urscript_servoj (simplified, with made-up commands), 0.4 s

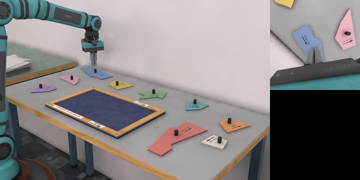R joints 9 5 103 0 72 -66, 690 -97 79, 0 0 -100, -84 55 0, 4. Camera -720 -1169 586, 81 46 -36, 50 -87 0
servoj([0.1542, 0.0875, 1.7919, 0.0030, 1.2568, -1.1469])
rq_move(246)

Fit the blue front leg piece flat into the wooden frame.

servoj([0.1208, 0.1434, 1.7562, 0.0035, 1.2391, -1.2709])
rq_move(167)
